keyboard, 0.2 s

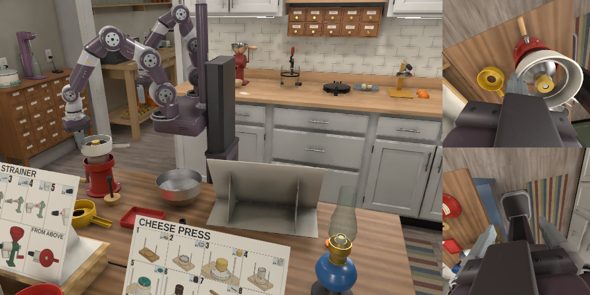R -398 486 1761, 0 100 0, 33 0 95, 94. L -602 569 1331, 1 100 -1, 76 0 65, 3. Base. Camera 1588, -1 40 91, 100 1 0

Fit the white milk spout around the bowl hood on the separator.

L> f3 x3
